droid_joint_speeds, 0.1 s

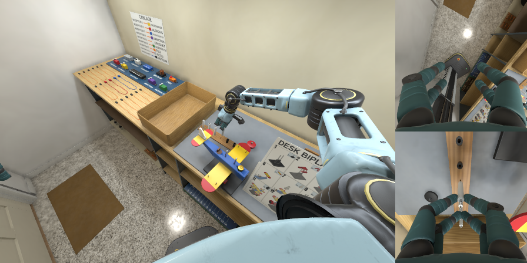R joints 82 54 -105 78 -90 58 86, 557 -329 132, 16 8 -98, -49 87 0, 7, tips 18 -12 130, 19 11 131, -19 6 130, -19 -5 130. L joints 126 85 -101 119 -74 110 1, 361 356 414, 0 0 -100, 81 -59 0, 56, tips 19 36 131, 19 -36 131, -19 -36 131, -19 36 131. Torso joints 855. Base. Head -21 50. Camera 126 -27 700, 59 -23 -77, -35 -94 0

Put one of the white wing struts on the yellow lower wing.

[0.43, 0.56, 0.14, 0.80, -0.08, 0.51, 0.34, 1.00, 0.000, 0.000, 0.000, 0.000, 0.000, 0.000, 0.000, 0.000, 0.000, 0.000, 0.000, 0.000, 0.00, -0.01, 0.00, -0.01, 0.00, 0.00, 0.00, 0.49, 0.000, 0.000, 0.000, 0.000, 0.000, 0.000, 0.000, 0.000, 0.000, 0.000, 0.000, 0.000, 0.000, 0.000, 0.000, 0.00, 0.00, 0.00]
